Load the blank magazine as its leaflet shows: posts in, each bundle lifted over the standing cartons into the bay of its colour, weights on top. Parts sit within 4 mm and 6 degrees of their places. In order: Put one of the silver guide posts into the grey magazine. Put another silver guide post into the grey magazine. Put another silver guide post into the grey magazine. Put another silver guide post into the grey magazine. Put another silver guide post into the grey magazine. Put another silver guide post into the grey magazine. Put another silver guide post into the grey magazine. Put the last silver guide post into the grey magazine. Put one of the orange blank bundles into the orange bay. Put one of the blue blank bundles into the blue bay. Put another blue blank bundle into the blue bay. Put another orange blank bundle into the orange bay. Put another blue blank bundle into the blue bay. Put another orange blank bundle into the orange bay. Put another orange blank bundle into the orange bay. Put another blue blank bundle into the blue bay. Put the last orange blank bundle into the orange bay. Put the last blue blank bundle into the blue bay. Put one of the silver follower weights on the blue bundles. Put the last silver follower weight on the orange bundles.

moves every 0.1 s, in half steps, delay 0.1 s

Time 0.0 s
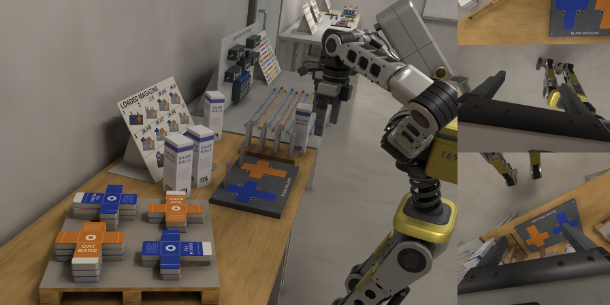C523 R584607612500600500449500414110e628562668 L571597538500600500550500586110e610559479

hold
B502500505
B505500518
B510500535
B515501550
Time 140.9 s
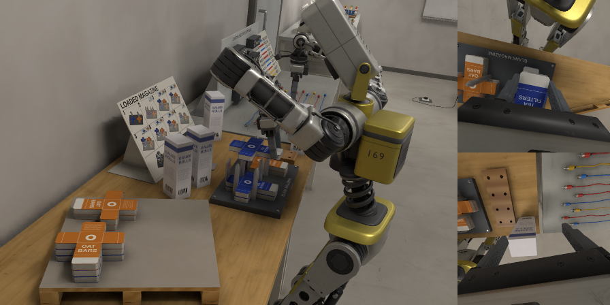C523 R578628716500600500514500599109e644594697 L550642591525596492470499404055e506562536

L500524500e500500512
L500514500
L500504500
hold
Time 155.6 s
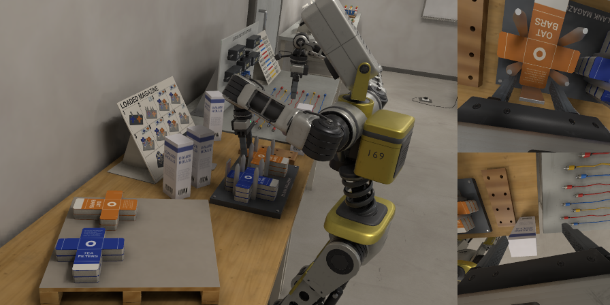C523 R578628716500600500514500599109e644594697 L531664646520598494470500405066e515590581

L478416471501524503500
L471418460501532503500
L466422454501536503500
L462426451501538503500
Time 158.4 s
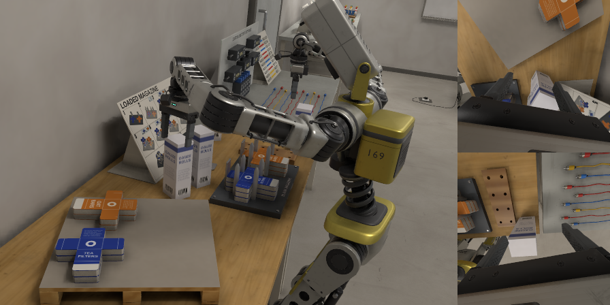C523 R578628716500600500514500599109e644593697 L470628567496600495422500562081e502580505

L458504444502538497500
L459508446501538498500
L459514446501538498500
L460522445501538498500
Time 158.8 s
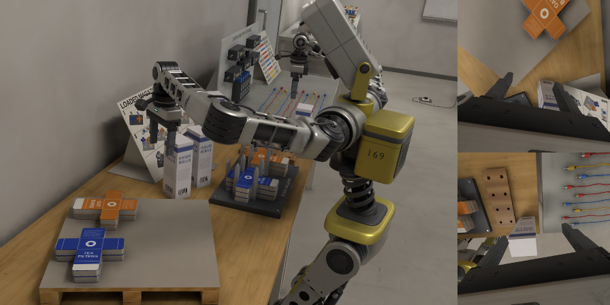C523 R578628716500600500514500599109e644593697 L461630555497600498442500582081e503584498

L461530446501538498500
L460536448501538498500
L462540449501536498500e502512489
L464544453499536497500
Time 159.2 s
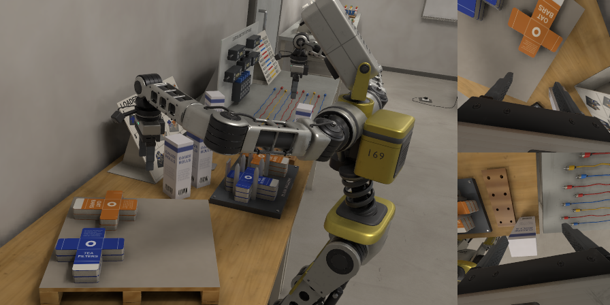C523 R578628716500600500514500599109e644593697 L452637543498600500468500595081e505589494

L470548459501530498500
L478554469501524498500
L486552481500514500500
L493546493499506502500
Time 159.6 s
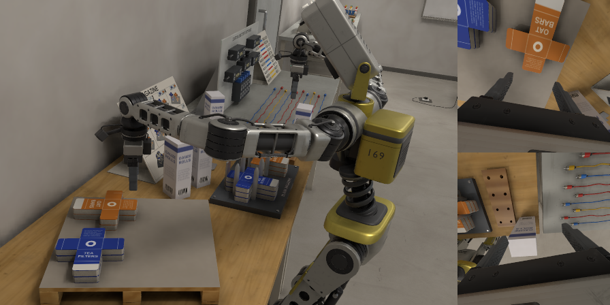C523 R578628716500600500514500599109e644593697 L446648535500600501488499599081e505592493

L497536498
L500528500
L500516500
hold
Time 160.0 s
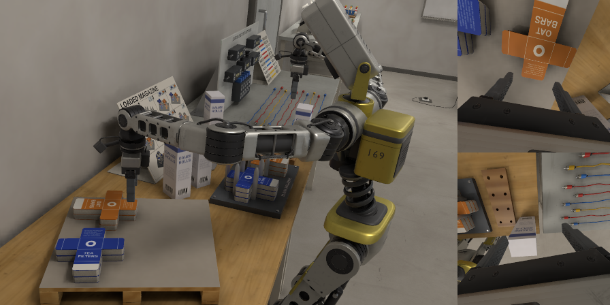C523 R578628716500600500514500599109e644593697 L445655534500600500490500599081e504595493

hold
hold
L500512500
L500526500
L499540497
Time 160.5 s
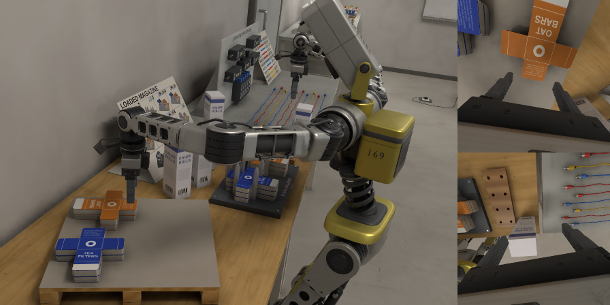C523 R578628716500600500514500599109e644593697 L445656535499600500490500599081e504595493

L498544499
L500538500
L500526500
L500512500
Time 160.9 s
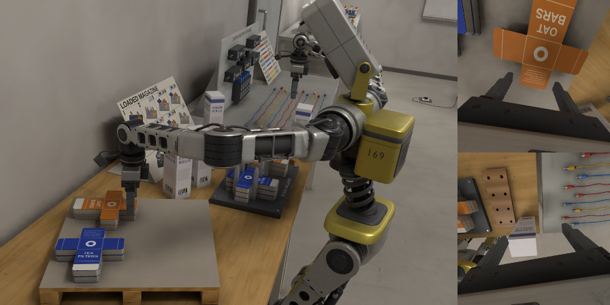C523 R578628716500600500514500599109e644593697 L445665534500600500490500599081e504598493

hold
hold
L500500500501500498460
hold
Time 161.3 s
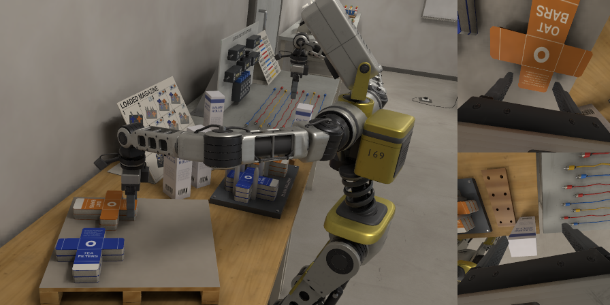C523 R578628716500600500514500599109e644593697 L445666534500600500490500599081e504598494

hold
hold
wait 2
L500482500
L502464501500498500500
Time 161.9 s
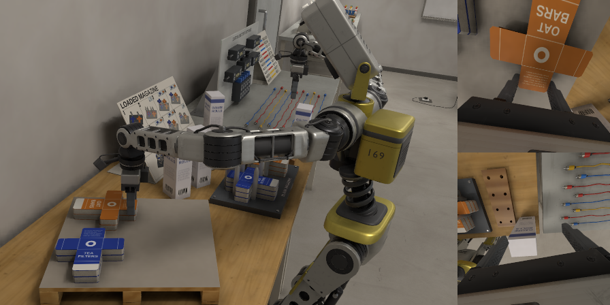C523 R578628716500600500514500599109e644593697 L445666534501600500490500599055e503598494

L507446512499492502500
L516438520499486502500e504472498
L526440534500476500500e502474501
L534448544500468500500e501482503
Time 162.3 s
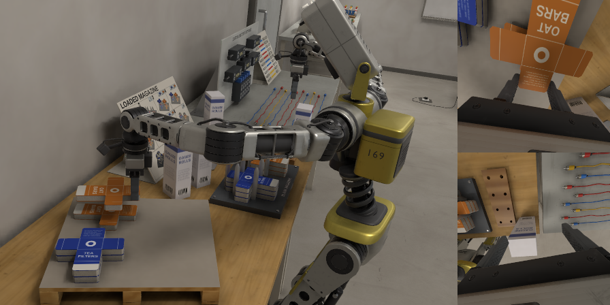C523 R578628716500600500514500599109e644593697 L448655537500600500481500598055e504595493

L536454550500466500500e498486506
L537452553500464500500e499480509
L540452552500462500500
L541452554500462500500
